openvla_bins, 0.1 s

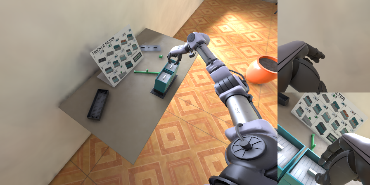R 238 -209 866, -3 55 84, -89 -40 23, 18, tips 15 30 124, 22 63 126, 5 63 126, -11 40 66, -27 38 59. L -530 379 359, -36 46 81, 83 56 4, 96, tips 15 12 123, 26 -105 124, 5 -106 125, -16 -106 122, -40 -102 103. Base. Head -46 57. Camera 1577, 0 -54 -84

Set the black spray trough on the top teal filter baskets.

126 126 123 128 128 128 77 128 125 128 128 131 128 128 131 128 128 128 128 128 128 128 128 128 128 128 128 128 255 128 128 128 128 128 128 128 128 128 128 128 128 128 128 128 128 128 128 128 128
